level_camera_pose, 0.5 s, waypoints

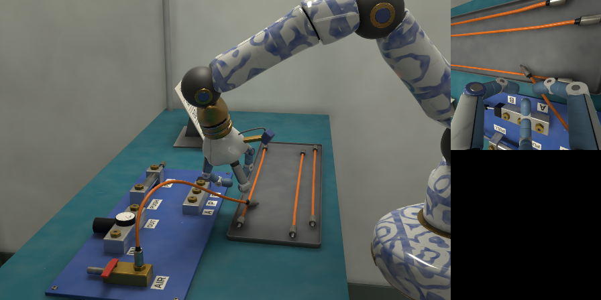R 28 430 988, 28 90 32, -58 43 -69, 24, tips 0 -20 133, 17 10 132, -17 10 133. Base. Camera 497, 0 34 94, 100 0 0
R507608497528590532442543431024t500500500i500500500m500500500 B500500500

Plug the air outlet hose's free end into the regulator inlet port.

R512619499528592529437540433024i501500500
